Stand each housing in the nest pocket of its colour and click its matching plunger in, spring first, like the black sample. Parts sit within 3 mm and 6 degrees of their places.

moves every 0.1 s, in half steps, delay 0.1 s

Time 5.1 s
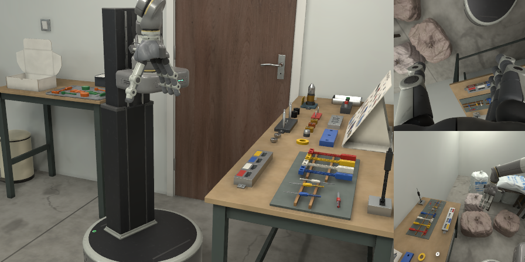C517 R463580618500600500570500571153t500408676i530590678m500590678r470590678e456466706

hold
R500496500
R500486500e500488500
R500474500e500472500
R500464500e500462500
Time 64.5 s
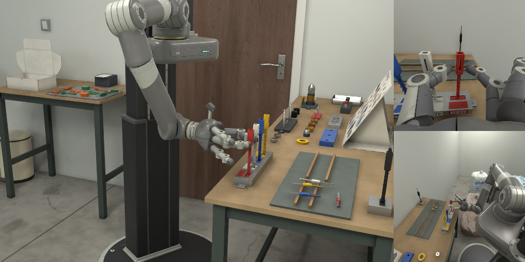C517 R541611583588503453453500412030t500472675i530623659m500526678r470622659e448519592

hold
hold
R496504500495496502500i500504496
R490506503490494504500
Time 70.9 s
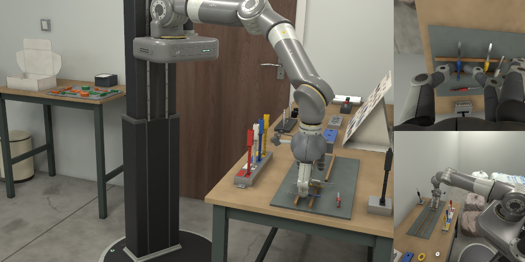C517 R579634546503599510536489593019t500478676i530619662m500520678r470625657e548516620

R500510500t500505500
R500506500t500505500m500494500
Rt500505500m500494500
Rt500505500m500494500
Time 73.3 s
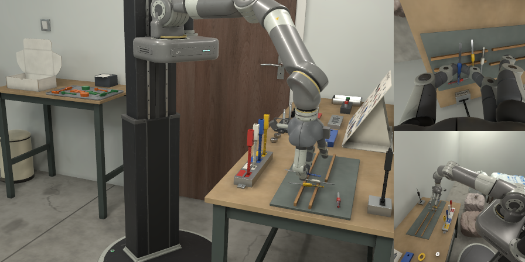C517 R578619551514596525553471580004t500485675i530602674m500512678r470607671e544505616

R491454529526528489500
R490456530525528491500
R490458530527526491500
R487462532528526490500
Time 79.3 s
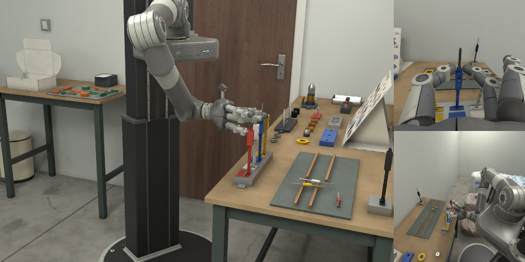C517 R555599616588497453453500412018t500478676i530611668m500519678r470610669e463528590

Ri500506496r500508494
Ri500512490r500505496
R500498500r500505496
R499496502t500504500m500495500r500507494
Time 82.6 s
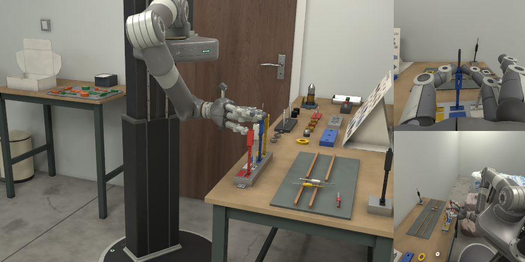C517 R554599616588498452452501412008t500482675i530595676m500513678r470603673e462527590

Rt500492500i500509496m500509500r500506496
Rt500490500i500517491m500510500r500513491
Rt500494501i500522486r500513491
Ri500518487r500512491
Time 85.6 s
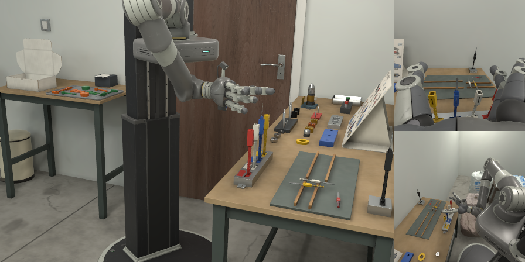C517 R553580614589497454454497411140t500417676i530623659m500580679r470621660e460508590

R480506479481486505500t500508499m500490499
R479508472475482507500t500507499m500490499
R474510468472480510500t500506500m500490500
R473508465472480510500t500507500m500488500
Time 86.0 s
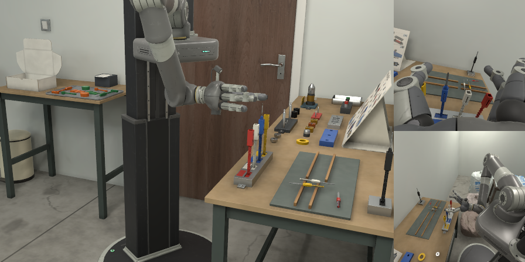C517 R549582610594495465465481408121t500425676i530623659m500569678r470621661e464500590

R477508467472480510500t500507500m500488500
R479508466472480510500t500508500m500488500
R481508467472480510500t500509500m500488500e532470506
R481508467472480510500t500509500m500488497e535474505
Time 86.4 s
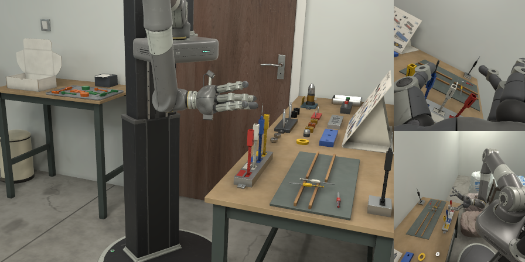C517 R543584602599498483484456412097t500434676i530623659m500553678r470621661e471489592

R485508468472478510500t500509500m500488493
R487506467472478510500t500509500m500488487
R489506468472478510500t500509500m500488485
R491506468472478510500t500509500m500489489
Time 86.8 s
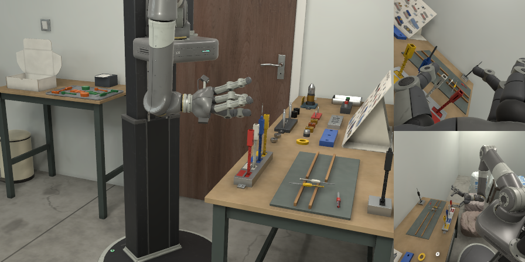C517 R540586595600504500503437422070t500444676i530623659m500536666r470621661e478485593

R493508469474480511500t500510496m500490494
R497508469474480511500t500512490m500491498
R499506470474478511500t500512486
R501506470474478511500t500513485m500495500
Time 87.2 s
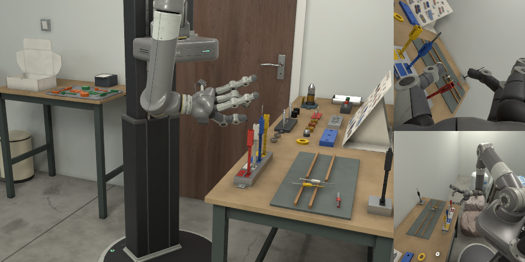C517 R539588589598512513518425436048t500456670i530623659m500526660r470621661e483482594

R503508471474478511500t500511490m500495500
R507508473474476511500t500508495
R509508473474476511500t500506499m500497500
R510508474474478511500t500505500e547494512
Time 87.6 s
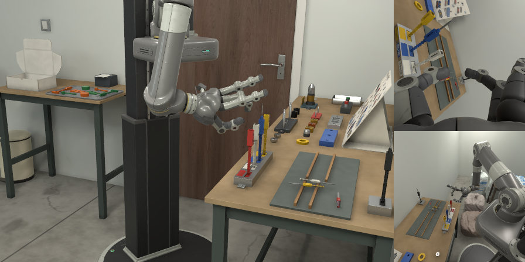C517 R540590583592526529536416460029t500469657i530623659m500521660r470621661e493480596

R512510475474478511500t500507501e551496514
R517510474473476513500
R520512476473476513500t500505500
R522512478474478511500t500500499m500498499
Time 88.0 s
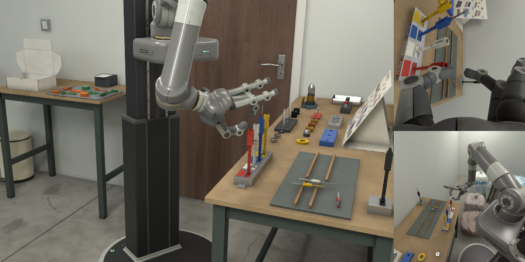C517 R543593577583541538549414485022t500475658i530623659m500520660r470621661e504480599

R523512479476478512500t500503498i500499501m500493497r500501499
R525514480475476514500t500500499i500502498m500498500r500504496
R529516481475476514500t500504499i500499500m500495499r500502498
R531516482475476514500t500501501i500502498m500504502r500505496
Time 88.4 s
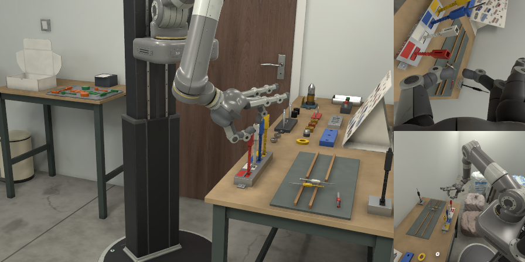C517 R549596573571556543557419511016t500477657i530622660m500516659r470619662e514480603

R533518483475476514500i500504496
R535520484475476514500i500505496
R536522484475476514500i500505496r500504496
R538524485475476514500
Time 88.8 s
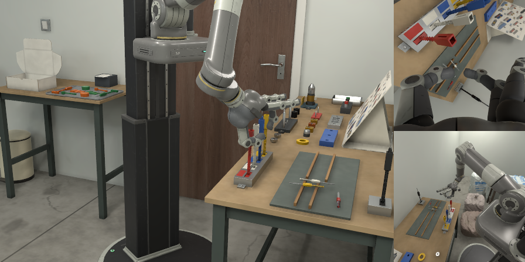C517 R555600569558569544560428533019t500478658i530623659m500519660r470622659e523482607

R539526488475476514500i500501499r500503497
R540528490475476514500i500501499r500504496
R542528491475476514500i500502498r500503497
R544530492477476515500
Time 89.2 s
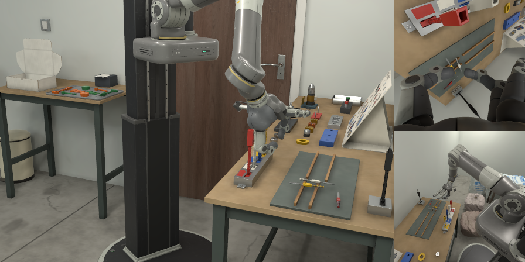C517 R563607567542581540558442557019t500478658i530623659m500520660r470621660e534485613

R543534494477476515500
R543536494475476514500
R545540496475476514500r500503497
R545542496477476515500
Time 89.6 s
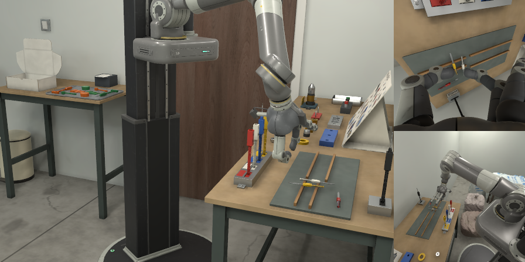C517 R574616565524592530549462578019t500477658i530623659m500520660r470620661e548493623

R544544498477476515500
R539542500480478513500r500503497e544544547
R532536500482482512500
R524530499484486509500r500503497
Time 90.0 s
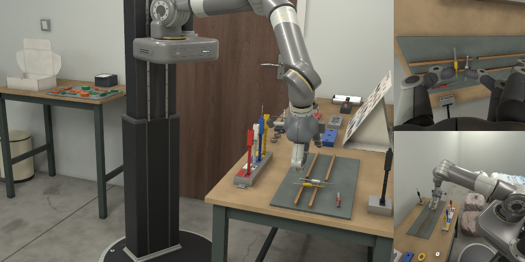C517 R581624564511597520539477589019t500478658i530623659m500520660r470619662e555501630

R517524500489488506500r500506494
R513518501492492503500
R508512501495496502500
R504506500497498501500
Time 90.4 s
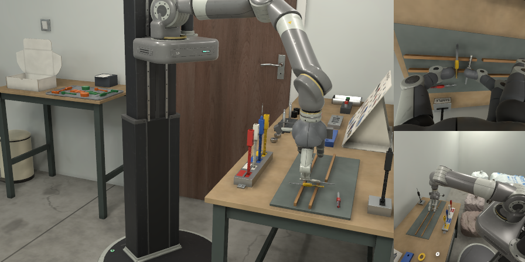C517 R585629564506599513532486594019t500478658i530623659m500520660r470619662e560507635

hold
hold
hold
hold
R500512500498500499500
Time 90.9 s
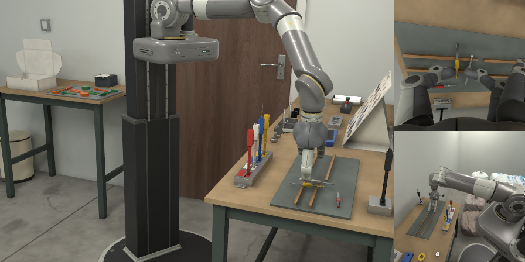C517 R585629564505599512532487594019t500478658i530623659m500520660r470619662e560508636

R500526500
R500532500
R500530500
R500524500
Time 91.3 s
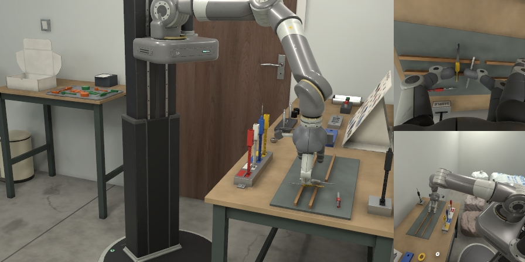C517 R585634564505599512532487594019t500478658i530623659m500520660r470619662e560511635

R500518500t500504500i500502498m500496500
R500512500t500505500m500495500
R500506500t500505500m500495500
R500504500t500504500m500495500
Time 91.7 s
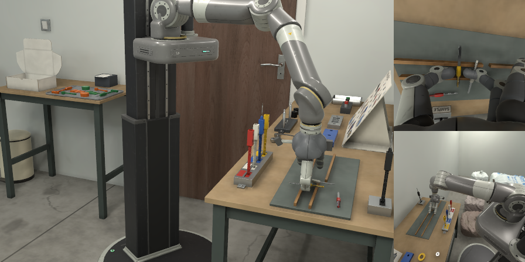C517 R585638564506599512532487594013t500481658i530622659m500516660r470619662e559514634

Rt500503500m500495500
Rt500503500m500495500
Rt500500499i500502498m500498499
Rt500502498i500499500m500494496r500503497
Rt500505496i500496504m500490493r500499501
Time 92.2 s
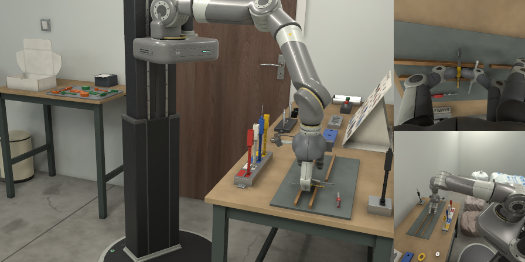C517 R585639564506599512532487594007t500483658i530622660m500513660r470619662e559514634

R500494500i500493506r500495504
R499484502t500507497i500493505m500490495r500494504
R499476502i500493505r500494504
R500474500i500493505r500494504
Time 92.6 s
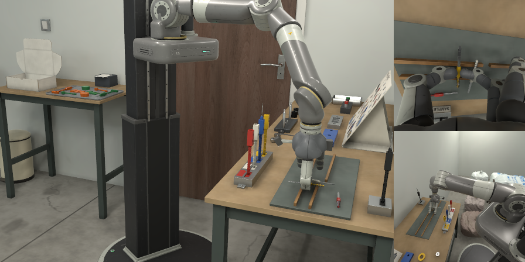C517 R585637564506599512532487594004t500484657i530613666m500511659r470612667e559512635

R500478500i500493505m500490495r500492505
R498482499m500489495r500492505
Ri500498501
R500496500i500501499r500496502
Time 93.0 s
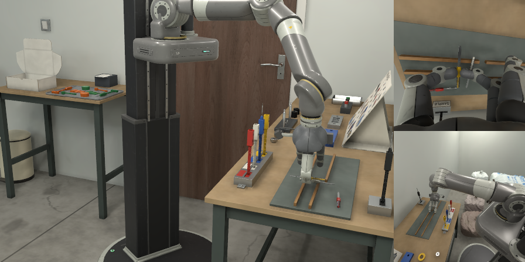C517 R585632564506599511532487594004t500484658i530606671m500511659r470604672e560509635

R500500500
Rt500507496i500498501r500497501
R500498500500502500500i500496502r500497501
R499490502503506499500r500496502
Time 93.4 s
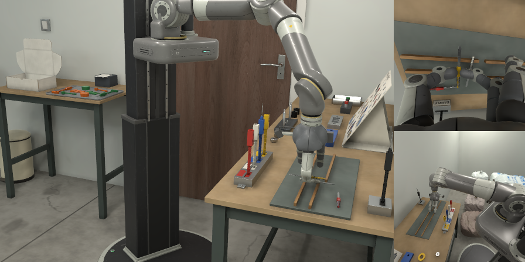C517 R585632564506599512532487594004t500484658i530607671m500511660r470601674e560509636

R503480503505510498500i500496502r500496502
R504470506507516494500i500496502r500496502
R505462509509522493500
R506452513514528493500i500496502
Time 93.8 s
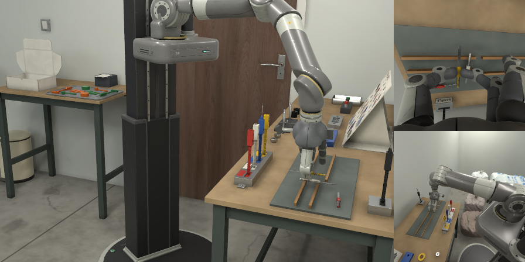C517 R586627565510598515541483590004t500484658i530601674m500511660r470596676e558503635

R507446514516530491500
R507446516517532490500
R507446516515532489500i500498501
R509448516517532490500
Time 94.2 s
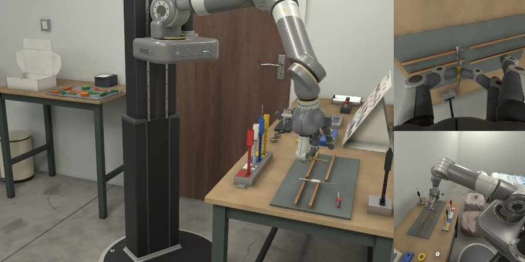C517 R588615568521595522559470575004t500484658i530598675m500511660r470595676e555492633

R508450518517532490500
R506452517517532490500
R505452519518530488500
R505454519518530488500
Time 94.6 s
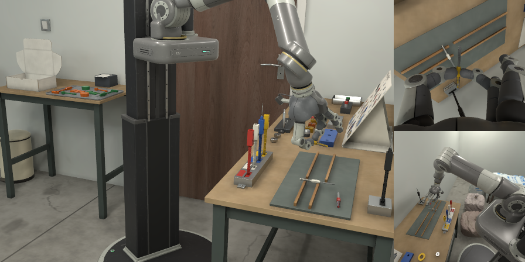C517 R590604572535590526572456554004t500484658i530597676m500511660r470595676e550482632

R506456517518532488500
R505460519518530488500
R504460521518530488500
R504462521516530487500
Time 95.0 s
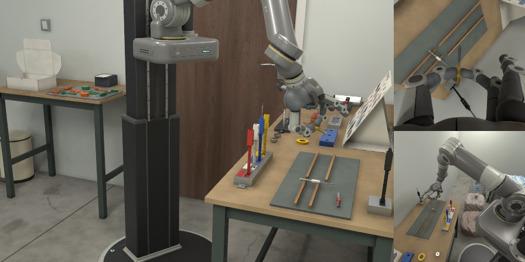C517 R592594577550582527577444529004t500484658i530597676m500511660r470595676e545472632

R504464521517530485500e481464505
R504466521519530486500
R503468520519528486500
R502470522519528486500
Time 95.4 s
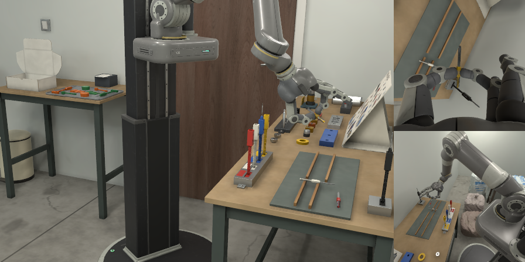C517 R593586581564573524575434503004t500484658i530597676m500511660r470595676e540464633

R499470523519528486500
R501472524517528483500
R501476524517528483500
R497480525519528484500
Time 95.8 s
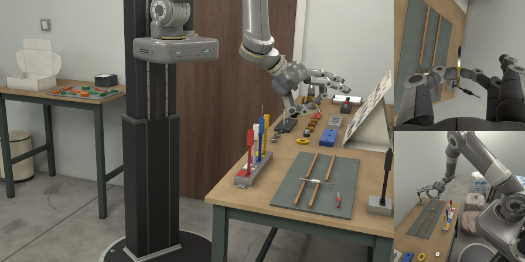C517 R594580587577562517564427478004t500484658i530597676m500511660r470595676e534457633

R499480525519528484500
R497482525518528481500
R496482526518526481500e482488497
R493486527518526481500
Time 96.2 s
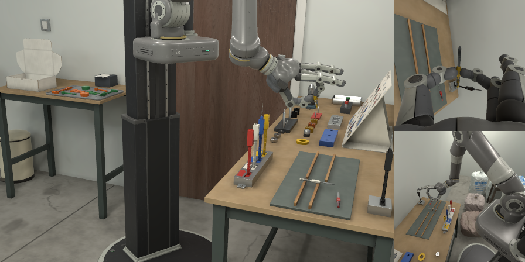C517 R593575592587550507547424454004t500484658i530597676m500511660r470595676e529453633

R493488527518526481500
R491490527518526481500
R491492529518526481500
R490496530519526480500
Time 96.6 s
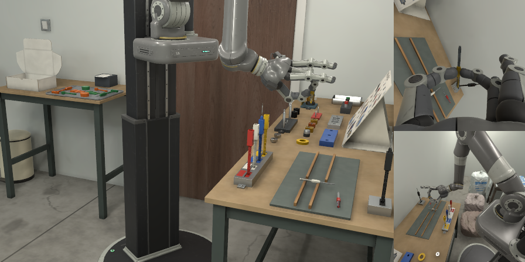C517 R592572598593537494525427436004t500484658i530597676m500511660r470595676e525452630

R488498530519526480500
R486502529519524480500
R484502530519524480500
R483504532520524478500e490540455
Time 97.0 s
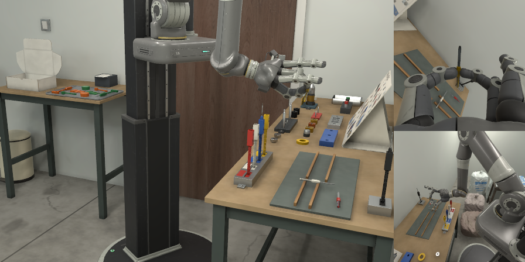C517 R589572604595525480501435424004t500484658i530597676m500511660r470595677e522457623

R481508531520524478500
R478512532520524478500
R476514533520524478500
R473516535520522478500
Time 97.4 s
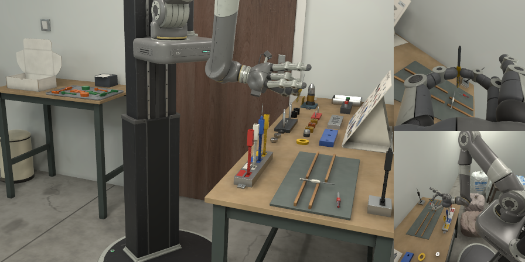C517 R585573611593514465476450417004t500484658i530597676m500511660r470595677e518470610

R471518536520522478500
R469520535520522478500e454622432
R467522534519520480500e455630445
R466526536519518480500e448638453
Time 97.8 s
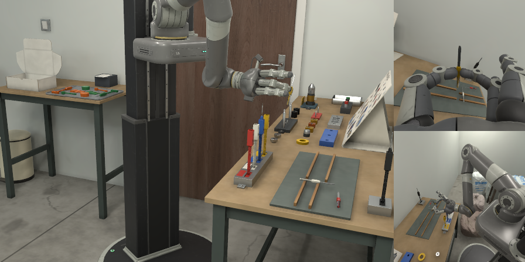C517 R578577618587506450454468417004t500484658i530597676m500511660r470595677e507495595

R464526535517518479500e449644467
R463526535516516481500
R463528533517514483500
R467526530515514484500e425628500
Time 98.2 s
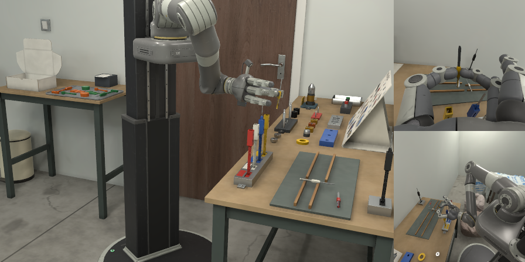C517 R570582625579502439440486421004t500484658i530597676m500511660r470595677e494526590

R473520524511510487500e429608510
R480516518508506490500e448574512
R487512512505504493500e468544509
R491508507503502497500e480524507
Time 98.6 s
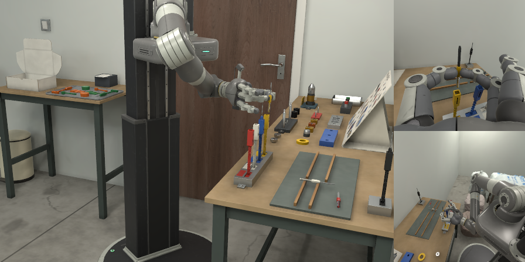C517 R564587630574501433433499426004t500484658i530597676m500511660r470595677e482544593

Re485514505
R497502501501500498500
hold
hold
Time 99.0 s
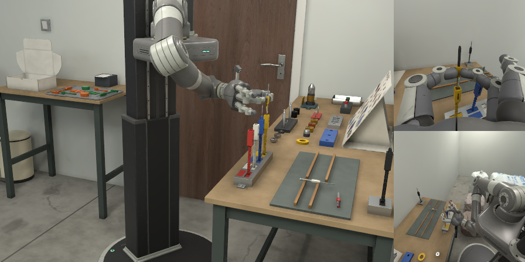C517 R563587630574500433433500426004t500484658i530597676m500511660r470595677e480547593

hold
R500494500500494500500
R499488497500486500500
R499488497500474500500e524402477
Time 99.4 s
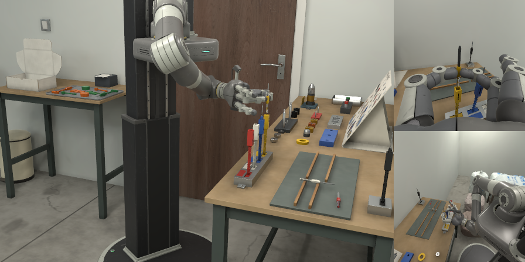C517 R563586630577500436436500423004t500484658i530597676m500511660r470595677e482541591

R499494497500468500500e533388481
R499502497499472502500
R499508497499480502500
R500508500500488500500
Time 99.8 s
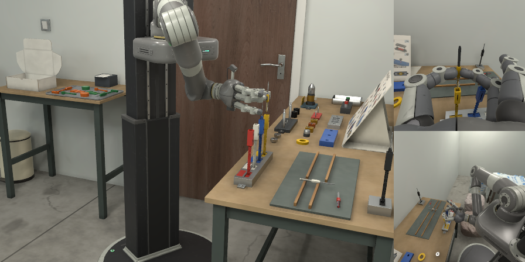C517 R563586630589500454454500411004t500484658i530597676m500511660r470595677e489521589

R500506500500492500500
R498504499
R500502500500498500500
hold
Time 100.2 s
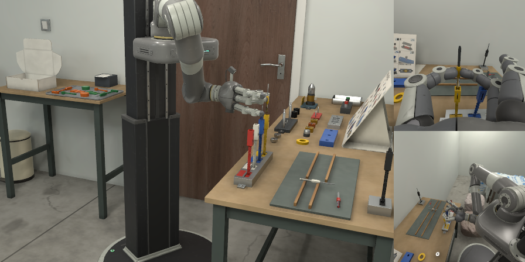C517 R563587631590500457457500410004t500484658i530597676m500511660r470595677e491519589

hold
R501502498502510501500t500509495m500488494r500501499
R503506499502518501500t500513491i500500499m500481488r500502499
R502512501500514500500t500515491m500479487r500501499
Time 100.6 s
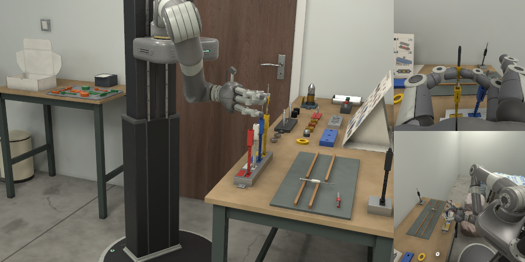C517 R563588630587501451451501413004t500484658i530596676m500511660r470595676e488525589

R499516502t500516490i500499500m500478486
R500524500r500499500
R500530500t500512493m500482490
R500532500t500504498m500493497
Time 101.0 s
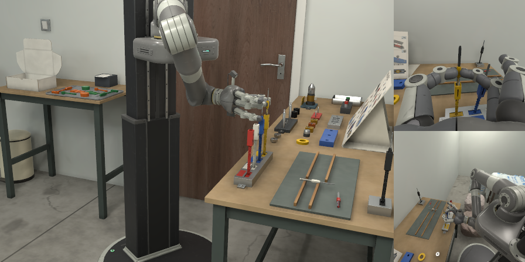C517 R563592630586501449449500414003t500485658i530596676m500511660r470595676e487530590

R500530500t500499500i500501500m500501500r500501500
R500524500t500497500m500502500e509516504
R500516500t500496499m500503499
R500508500t500495499m500504499
